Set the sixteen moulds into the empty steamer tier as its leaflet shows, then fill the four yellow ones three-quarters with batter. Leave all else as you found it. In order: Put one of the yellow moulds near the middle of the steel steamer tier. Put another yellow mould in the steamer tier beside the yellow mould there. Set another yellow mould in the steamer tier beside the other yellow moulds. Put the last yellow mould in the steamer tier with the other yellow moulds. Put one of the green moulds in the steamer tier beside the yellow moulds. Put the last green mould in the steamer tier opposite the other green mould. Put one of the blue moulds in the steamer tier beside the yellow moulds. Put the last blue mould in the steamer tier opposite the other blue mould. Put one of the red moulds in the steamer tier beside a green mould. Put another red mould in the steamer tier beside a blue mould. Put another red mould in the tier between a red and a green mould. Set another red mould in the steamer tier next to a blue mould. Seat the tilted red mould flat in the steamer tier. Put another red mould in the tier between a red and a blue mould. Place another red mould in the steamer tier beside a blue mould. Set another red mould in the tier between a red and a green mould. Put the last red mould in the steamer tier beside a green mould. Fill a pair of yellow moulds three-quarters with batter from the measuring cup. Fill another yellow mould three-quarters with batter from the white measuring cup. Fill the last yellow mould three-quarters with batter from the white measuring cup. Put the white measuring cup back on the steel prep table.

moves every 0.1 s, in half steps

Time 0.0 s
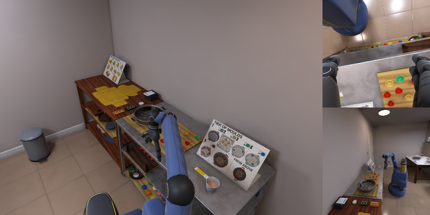C532 R490728486500600500457499590152t500408677i515590678m485590678e521677373

R498498499
R498496499
R498492499e500494500
R498486499e498486499
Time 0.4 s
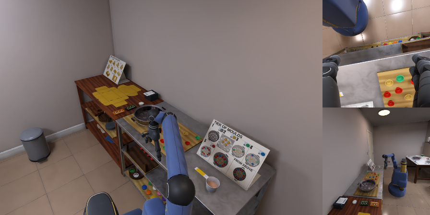C532 R490727486499600500457500590152t500408677i515590678m485590678e521677373

R498480499e497478501
R499474497e499474502
R498466499e500466500
R498460499e500462500
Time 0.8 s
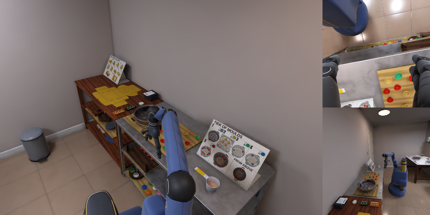C532 R490720486499600500457499590152t500408677i515590678m485590678e521671373

R498454499e504460502
R498450499e510460503
R498448499e512462504
R498454499e505462503
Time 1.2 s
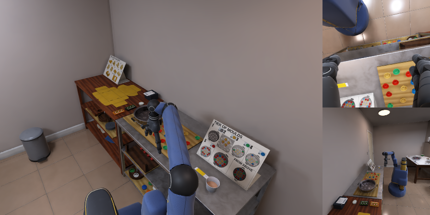C532 R490710486499600500457499590152t500408677i515590678m485590678e523663374

R498456499e502460501
R498458499e500460500
R498456499e502460501
R499460497e497460501
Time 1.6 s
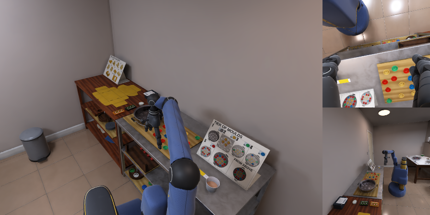C532 R490701486499600500457499590152t500408677i515590678m485590678e523654374

R498460499e497460501
R496456498e502460501
R496458498e502460501
R498460499e497460501
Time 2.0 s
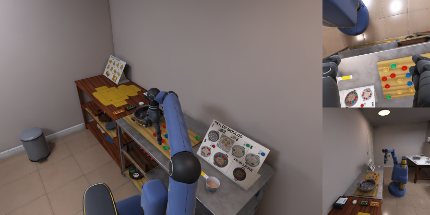C532 R490692486499600500457499590152t500408677i515590678m485590678e523645374

R498458499e502460501
R498458499e502460501
R498458499e500460500
R498460499e500460500
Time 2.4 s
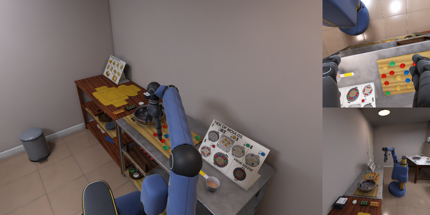C532 R490683486499600500457500590152t500408677i515590678m485590678e523636374

R499460497e500460500
R499458497e500460500
R498458499e500460500
R496460498e501462503
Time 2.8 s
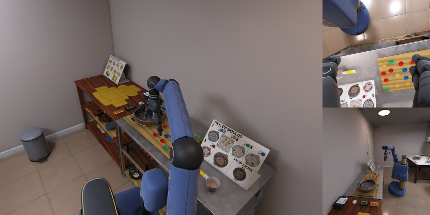C532 R490674486500600500457499590152t500408677i515590678m485590678e523627373

R498460499e499460502
R498456499e502458501
R496456498e502458501
R498454499e502458501
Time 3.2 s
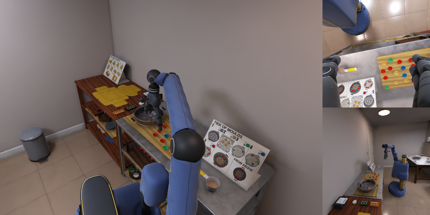C532 R490665486499600500457500590152t500408677i515590678m485590678e523618374

R498458499e500458500
R498458499e502460501
R498458499e500460500
R498458499e502460501
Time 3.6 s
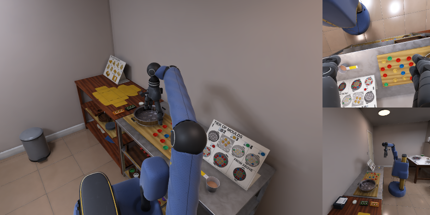C532 R490656486499600500457500590152t500408677i515590678m485590678e523609374

R497458496e502460501
R496456498e502460501
R498458499e500460500
R498458499e502460501
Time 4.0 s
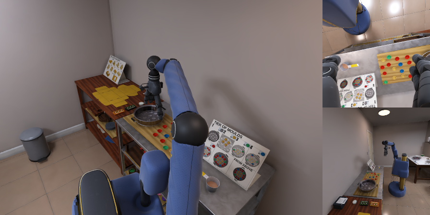C532 R490647486500600500457500590152t500408677i515590678m485590678e523600374

R498458499e502460501
R498458499e502460501
R496460498e499460502
R496458498e500458500
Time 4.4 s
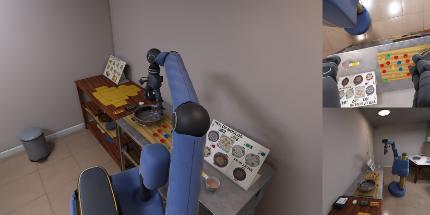C532 R490639486499600500457499590152t500408677i515590678m485590678e523591374

R498456499e502460501
R499458497e502460501
R499464497e494458499
R496470498e486458497
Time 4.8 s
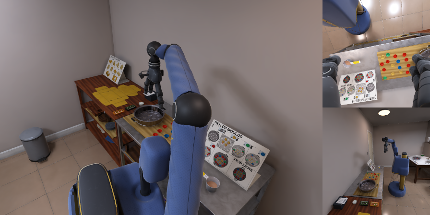C532 R490630486500600500457499590152t500408677i515590678m485590678e522582373

R496476498e491468500
R498484499e499484502
R500490500e504494502
Re504500502
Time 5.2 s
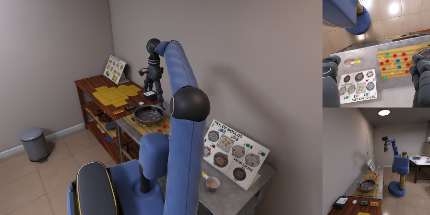C532 R490628486500600500457500590152t500408677i515590678m485590678e521577373

hold
hold
hold
hold
E507504
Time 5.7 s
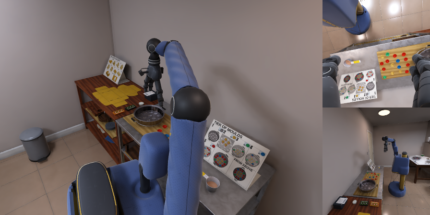C532 R490628486500600500457499590152t500408677i515590678m485590678e521577373

E528518
E560538
E592558
R497498498 E615572
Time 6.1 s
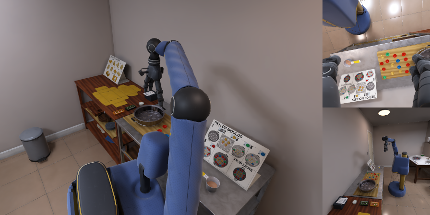C532 R490628486500600500457499590152t500408677i515590678m485590678e521577373

E622576
E612570
E586553
E551532
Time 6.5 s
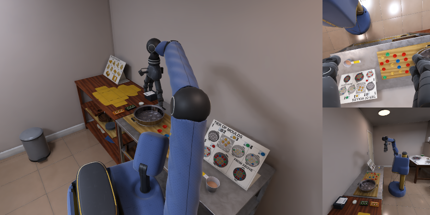C532 R490628486499600500457499590152t500408677i515590678m485590678e521577373

hold
hold
hold
hold
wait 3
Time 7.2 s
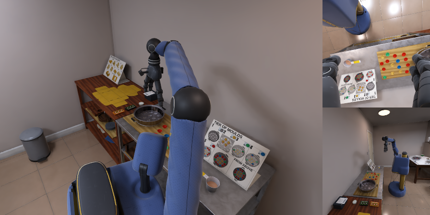C532 R490628486499600500457499590152t500408677i515590678m485590678e521577373

R497488499e501490502
R497474499e501476502
R499460498e503462501
R497452497e507460502
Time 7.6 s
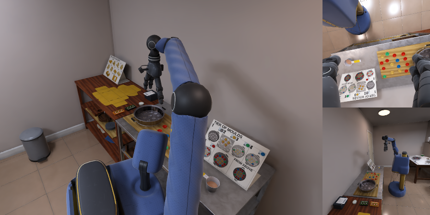C532 R490623486500600500457500590152t500408677i515590678m485590678e521573373

R497444499e514460504
R497450499e509460503
R497458499e500460500
R497458497e500460500
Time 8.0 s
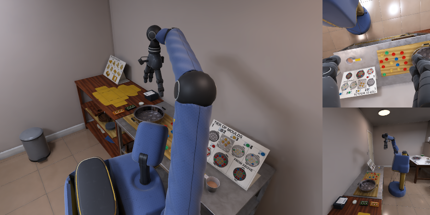C532 R490612486499600500457500590152t500408677i515590678m485590678e523564374

R497456497e501460502
R497458499e501458502
R497458499e498458501
R497456499e500458500
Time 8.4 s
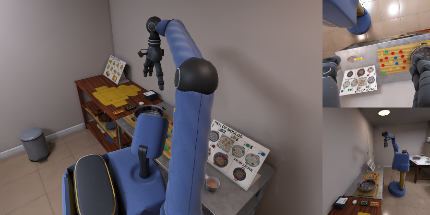C532 R490603486500600500457500590152t500408677i515590678m485590678e523555374

R497460499e496458499
R497474499e487460498
hold
hold
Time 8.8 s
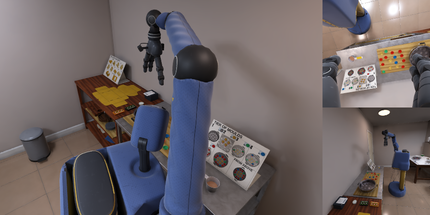C532 R490598486499600500457499590152t500408677i515590678m485590678e521547373

R499498498
hold
hold
hold
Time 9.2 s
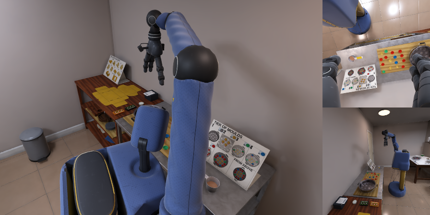C532 R490598486499600500457499590152t500408677i515590678m485590678e521547373

B499503500
B498508500
B497513500
B495518500
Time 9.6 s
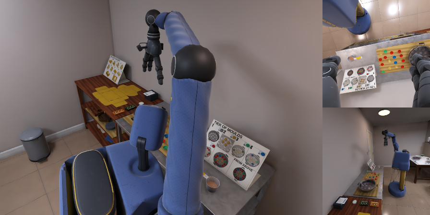C532 R489597488499600501457499590152t500408677i515590678m485590678e519547376

B494525501
B493530501
B491534501
B490539500
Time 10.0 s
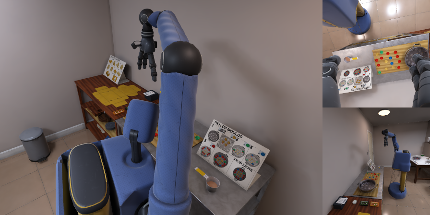C532 R480598498499600500457499590152t500408677i515590678m485590678e511547386

B489544500
B488548501
B487552501
B486556501
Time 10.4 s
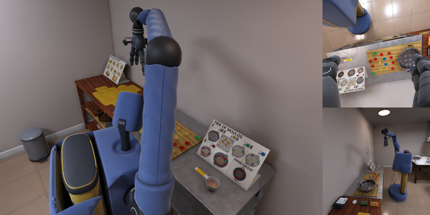C532 R466597514499600501457499590152t500408677i515590678m485590678e497547402

B485559501
B484563502
B484566502
B483567501
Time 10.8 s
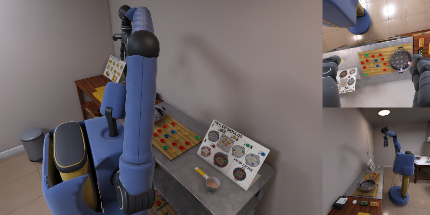C532 R448597536499600501456499590152t500408677i515590678m485590678e479547424

B483568501
B482570501
B482571501
B482572501
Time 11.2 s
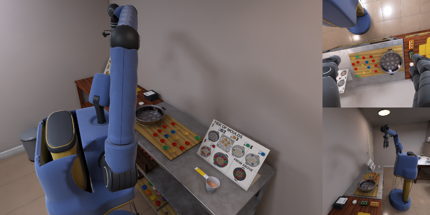C532 R428597560499600500456499590152t500408677i515590678m485590678e460547448

B482571502
B483569502
B483569501
B483568501
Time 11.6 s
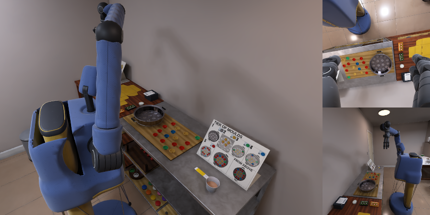C532 R407598585500600500456500590152t500408677i515590678m485590678e439547473

B483566501
B484564501
B485561501
B485559501
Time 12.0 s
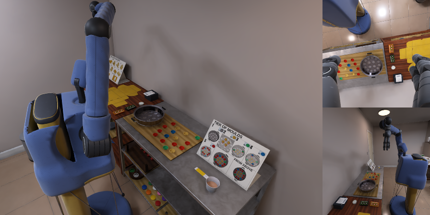C532 R387598607500600500455500589152t500408677i515590678m485590678e421547495

B486554501
B487551501
B489546501
B490542501
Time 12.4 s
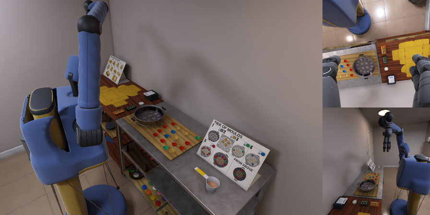C532 R372598625500600500455500589152t500408677i515590678m485590678e406547513

B490538501
B491533500
B493528500
B495522501
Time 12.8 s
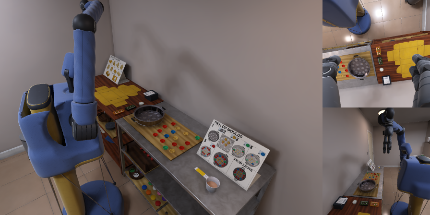C532 R361598637500600500455500589152t500408677i515590678m485590678e396547524

B496517501
B497511500
hold
hold
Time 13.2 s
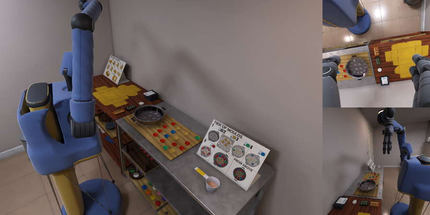C532 R358598641500600500455500589152t500408677i515590678m485590678e392547528

hold
hold
hold
hold
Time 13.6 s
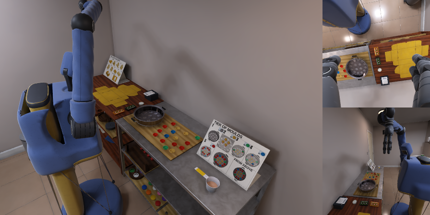C532 R359597640499600500455499589152t500408677i515590678m485590678e392547528

hold
hold
hold
E491501
E468504
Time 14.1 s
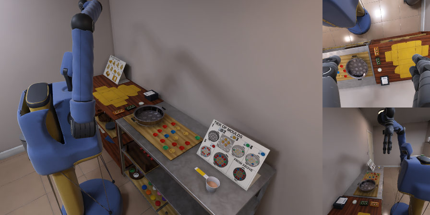C532 R358597640499600500455499589152t500408677i515590678m485590678e392547528

E436509
E403514
E378518
E363520
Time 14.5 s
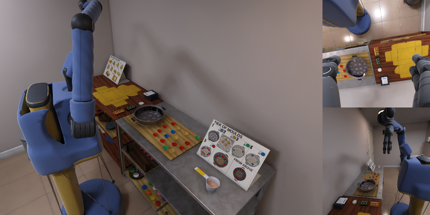C532 R358598640499600500455500589152t500408677i515590678m485590678e392547528

E361520
E372518
E397515
E432510
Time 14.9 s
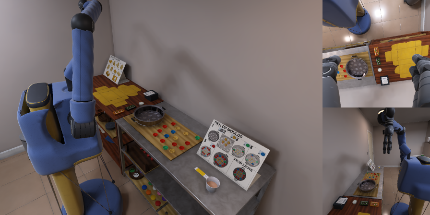C532 R358597640499600500455499589152t500408677i515590678m485590678e392547528

hold
hold
hold
hold
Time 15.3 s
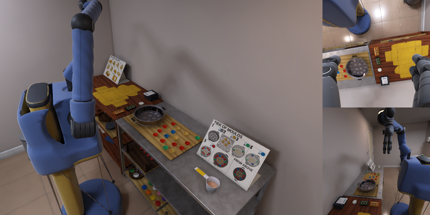C532 R358597640499600500455499589152t500408677i515590678m485590678e392547528

hold
hold
R498498498500502502500t500501500i500499500m500499500
R505492495500508508500t500509500i500491500m500491500
R514488493501516515500t500512500i500488500m500488500
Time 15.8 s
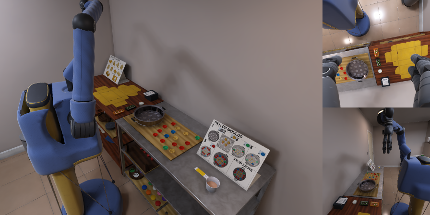C532 R359597640496600500459498591148t500414677i515584679m485584679e394547528

R525482491501524525500t500511499i500489499m500489499
R531478489499532531500t500508499i500490499m500490499
R541480489498538536500t500506500i500489500m500489500
R548484488499542539500t500506500i500488500m500488500
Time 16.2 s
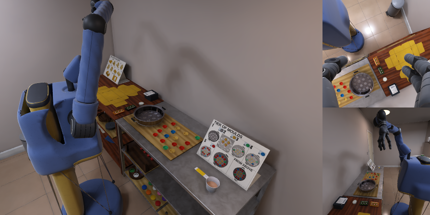C532 R367593638472596503484492598123t500425677i515570678m485570678e410547522

R552488487499544541500t500506500i500488500m500488500
R555494486497546540500t500507500i500488500m500488500
R559504485495546538500t500508500i500488500m500488500
R561512483495546538500t500509500i500488500m500488500
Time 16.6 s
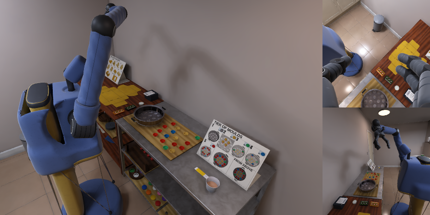C532 R379593635448584515521495598099t500434677i515555678m485555678e425546508

R566518480496546536500t500509500i500488500m500488500e569504411
R572522480494546536500t500509500i500488500m500488500e592516404
R581526477492548535500t500509500i500488500m500488500e610532402
R589532479490548533500t500510500i500488500m500488500e602538404
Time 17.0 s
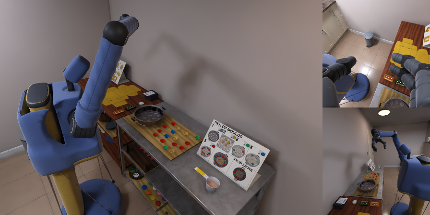C532 R397598631435569532553511584073t500445677i515541678m485541678e444550488

R593540478491548531500t500510500i500488500m500488500e596544405
R596548475489548528500t500512500i500488500m500488500e583546406
R601560470487550528500t500512500i500488500m500488500e586556403
R606568465486550527500t500512500i500488500m500488500e576558402
